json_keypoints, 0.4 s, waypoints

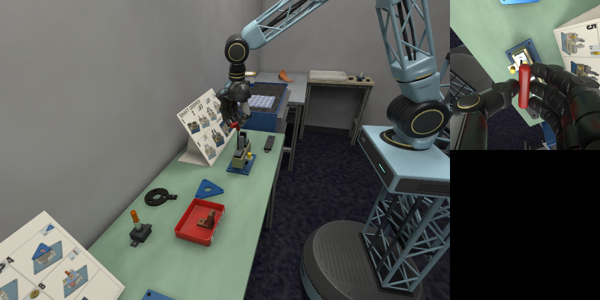R 706 33 1127, 2 -10 -100, 79 -61 7, 12, tips 0 -19 176, 30 16 178, 0 16 178, -30 17 178. Camera 573 858 1511, 19 -82 -53, -98 -20 -4
{"arm": {"points": [703.9, 44.5, 1246.9, 693.7, 42.9, 1126.2, 719.0, 23.2, 1128.6], "thumb": [0.0, -19.1, 175.8], "index": [30.3, 15.7, 177.8], "middle": [0.0, 16.3, 177.6], "ring": [-30.3, 16.5, 177.9]}}

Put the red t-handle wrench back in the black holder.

{"arm": {"points": [703.5, 36.4, 1289.9, 698.2, 30.6, 1169.7, 714.7, 19.4, 1171.2], "thumb": [0.0, 3.0, 165.9], "index": [30.3, 4.0, 173.4], "middle": [0.0, 7.1, 174.2], "ring": [-30.3, 1.3, 172.0]}}
